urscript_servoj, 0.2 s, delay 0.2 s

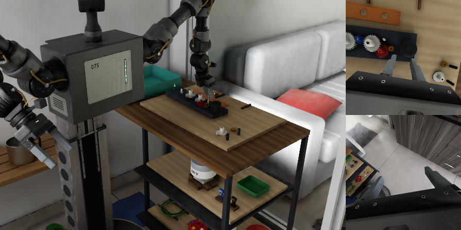R joints 1 145 -38 141 15 4 -85, 408 -392 367, 62 34 -71, 60 -78 15, 110. L joints -3 125 -87 131 5 -25 -14, 103 651 142, 8 32 -94, 97 -25 0, 38. Torso joints 773. Base. Camera 1281 -852 943, -62 65 -44, 72 69 0
servoj([0.0159, 2.5256, -0.6565, 2.4552, 0.2664, 0.0618, -1.4757]) # right
rq_move(0) # right
servoj([-0.0598, 2.1808, -1.5131, 2.2901, 0.0896, -0.4385, -0.2468]) # left
rq_move(167) # left
set_torso([0.773])
set_base([0.000, 0.000, 0.0000])

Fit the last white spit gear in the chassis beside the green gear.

servoj([0.0154, 2.5262, -0.6553, 2.4548, 0.2666, 0.0622, -1.4746]) # right
servoj([-0.1520, 2.1321, -1.1445, 2.3287, -0.1071, -0.4911, -0.3406]) # left
set_base([0.000, 0.000, 0.0002])
